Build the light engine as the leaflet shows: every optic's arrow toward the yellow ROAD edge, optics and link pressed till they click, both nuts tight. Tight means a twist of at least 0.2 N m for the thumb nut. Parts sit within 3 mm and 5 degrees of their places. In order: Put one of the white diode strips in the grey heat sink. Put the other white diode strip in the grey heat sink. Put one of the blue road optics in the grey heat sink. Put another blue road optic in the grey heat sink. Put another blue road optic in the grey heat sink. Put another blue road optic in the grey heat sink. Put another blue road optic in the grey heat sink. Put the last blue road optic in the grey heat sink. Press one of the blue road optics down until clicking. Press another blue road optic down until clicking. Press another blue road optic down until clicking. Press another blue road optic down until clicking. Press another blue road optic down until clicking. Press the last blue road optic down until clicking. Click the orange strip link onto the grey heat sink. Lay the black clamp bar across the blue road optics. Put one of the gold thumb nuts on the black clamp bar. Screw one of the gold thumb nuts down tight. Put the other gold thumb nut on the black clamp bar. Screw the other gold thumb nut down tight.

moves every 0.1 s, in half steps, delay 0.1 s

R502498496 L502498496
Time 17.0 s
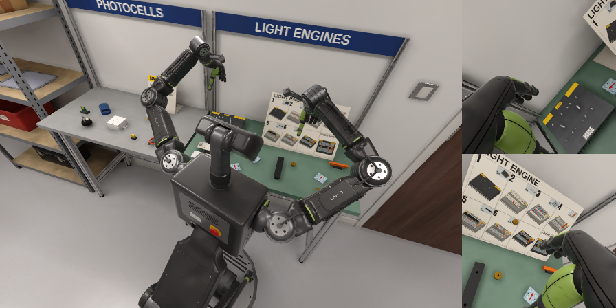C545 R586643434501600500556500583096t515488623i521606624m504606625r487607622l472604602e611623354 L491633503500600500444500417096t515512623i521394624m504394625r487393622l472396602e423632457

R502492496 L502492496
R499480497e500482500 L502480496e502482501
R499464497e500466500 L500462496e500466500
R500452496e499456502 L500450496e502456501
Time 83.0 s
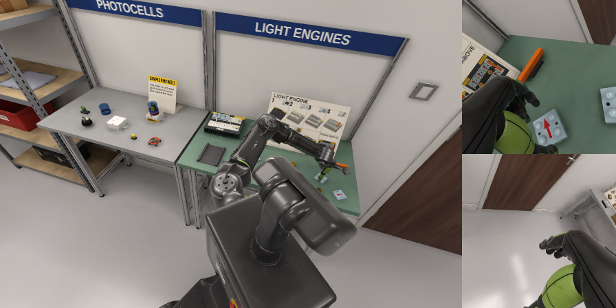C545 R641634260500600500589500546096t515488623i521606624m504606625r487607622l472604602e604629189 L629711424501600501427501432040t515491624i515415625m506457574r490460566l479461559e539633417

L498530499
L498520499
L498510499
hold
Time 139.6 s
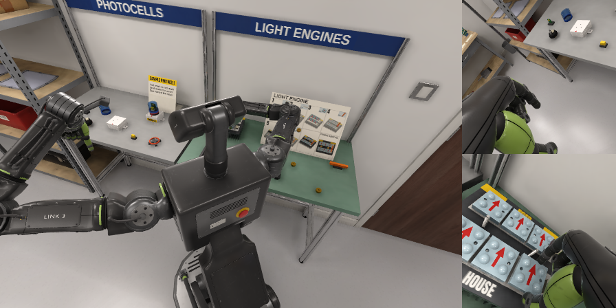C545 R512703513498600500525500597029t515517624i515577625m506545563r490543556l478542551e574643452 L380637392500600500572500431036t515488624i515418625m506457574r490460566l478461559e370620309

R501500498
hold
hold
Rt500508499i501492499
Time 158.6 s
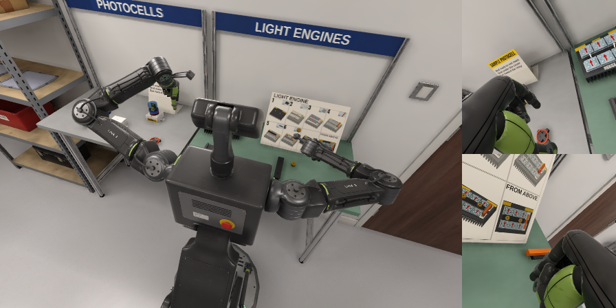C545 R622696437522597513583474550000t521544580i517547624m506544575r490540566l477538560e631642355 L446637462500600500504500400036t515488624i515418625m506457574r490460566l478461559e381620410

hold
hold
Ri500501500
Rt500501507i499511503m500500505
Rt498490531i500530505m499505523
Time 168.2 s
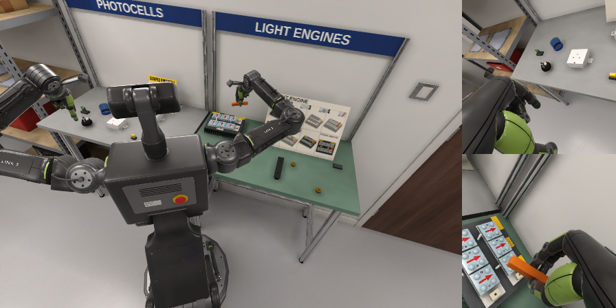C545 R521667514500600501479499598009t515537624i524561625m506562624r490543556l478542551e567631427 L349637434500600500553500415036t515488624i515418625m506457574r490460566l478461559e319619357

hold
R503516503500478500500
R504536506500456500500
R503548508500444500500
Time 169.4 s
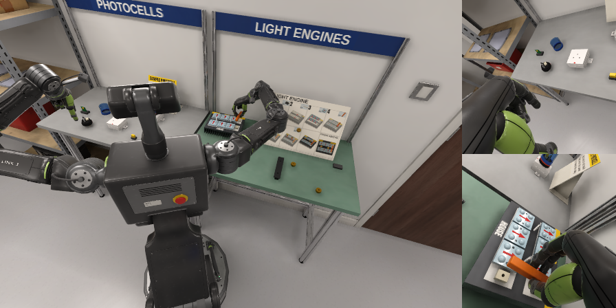C545 R523692520499600499406499533009t515537624i524561625m506562624r490543556l478542551e556641441 L349637435500600500553500415036t515488624i515418625m506457574r490460566l478461559e318619357

R499504497
hold
hold
R503508499
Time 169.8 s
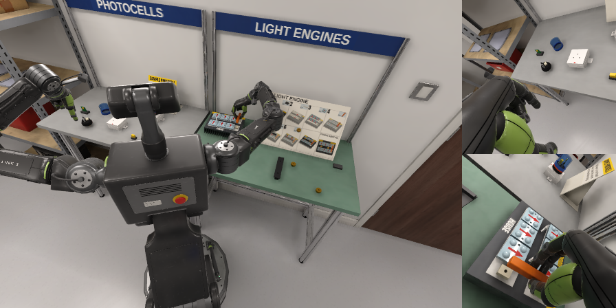C545 R523694520499600499403500525009t514537624i524561625m506562624r490543556l478542551e552642444 L349637434500600500553500415036t515488624i515418625m506457574r490460566l478461559e318619357

R504518500500502500500
R503522499
R501520498
R499516497502500501500
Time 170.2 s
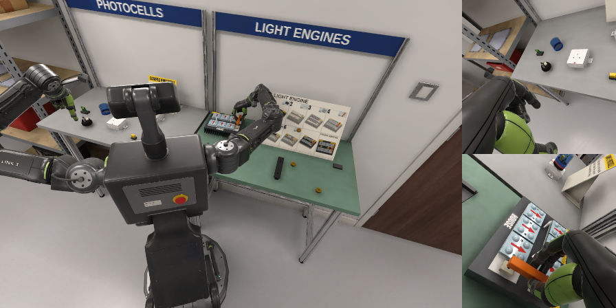C545 R523698520499600499403500526009t514537624i524561625m506562624r490543556l478542551e552643444 L349637435500600500553500415036t515488624i515418625m506457574r490460566l478461559e318619357

R499510497
R501508498
R501508498
hold
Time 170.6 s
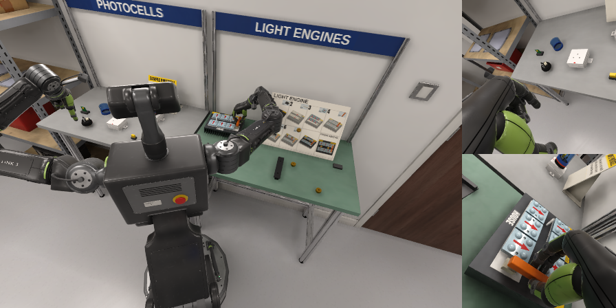C545 R523701520499600500403499526009t514537624i524561625m506562625r490543556l478542551e552645444 L349637434500600500553500415036t515488624i515418625m506457574r490460566l478461559e318619357

hold
Rt503523490i498487495m500489495
R500504496t504530486i497483494m500485493
R500510496t504530485
R502518496t505531485m499485493
R502526496i498484493
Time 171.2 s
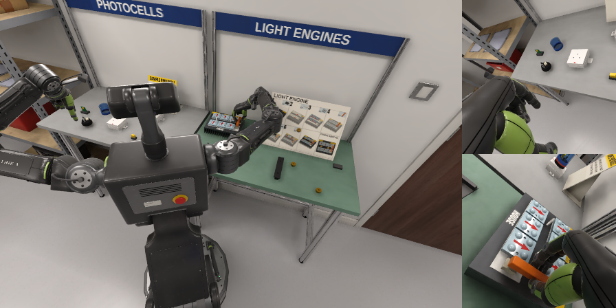C545 R523701520499600500404499526008t514538623i523560625m507561624r490543556l478542551e552645444 L349637434500600500553500415036t515488624i515418625m506457574r490460566l478461559e318619357

R502532496
R502534496
hold
hold
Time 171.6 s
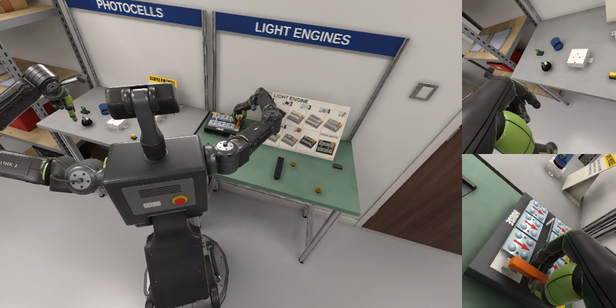C545 R523701520498600501404498527008t514537624i524559624m506560624r490543556l478542551e552646444 L349637434500600500553500415036t515488624i515418625m506457574r490460566l478461559e319619357

R502518496
R502506496
R501498498
R502492496
R502492496
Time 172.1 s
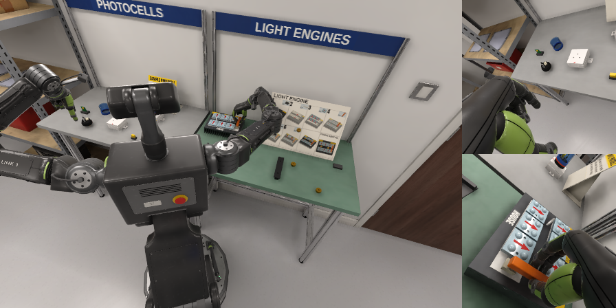C545 R523701520499600499404499526008t514537624i524559624m506561624r490543556l478542551e552645444 L349637435500600500553500415036t515488624i515418625m506457574r490460566l478461559e318619357

hold
hold
R499496497
hold
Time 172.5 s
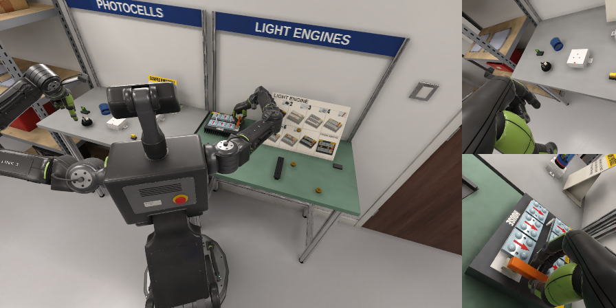C545 R523700520499600499403499526008t514537624i524559625m506561624r490543556l478542551e552645444 L349637434500600500553500415036t515488624i515418625m506457574r490460566l478461559e318619357

hold
R499496497
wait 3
R499494497
hold
R499502497
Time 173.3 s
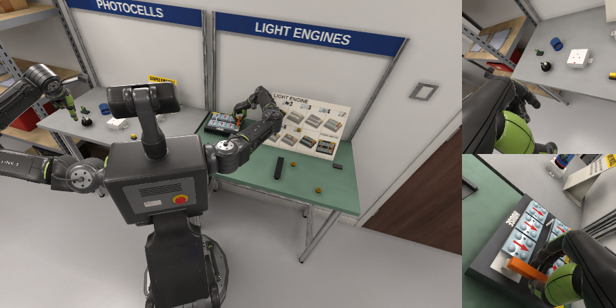C545 R523700520499600500403499526008t514537624i524559625m506561624r490543556l478542551e552645444 L349637434500600500553500415036t515488624i515418625m506457574r490460566l478461559e318619357

R501510498
hold
hold
hold
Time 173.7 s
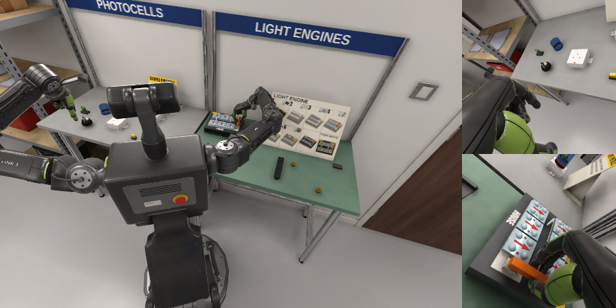C545 R523701520499600500404499526008t514537624i524559624m506561624r490543556l478542551e552645444 L349637434500600500553500415036t515488624i515418625m506457574r490460566l478461559e318619357

R499502497
R499510497
R501520498
R501530498
R501536498
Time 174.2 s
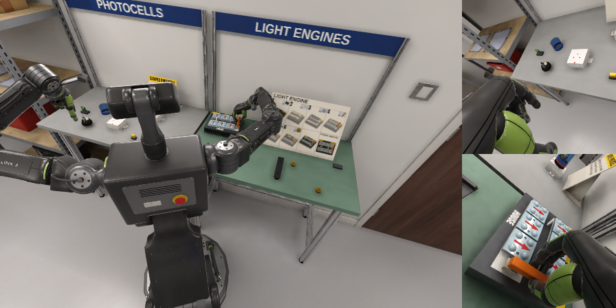C545 R523701520498600501404498526008t514537624i524559624m506560624r490543556l478542551e552646444 L349636434500600500553500415036t515488624i515418625m506457574r490460566l478461559e319619357

R501538498
hold
hold
R503520499
R503506499
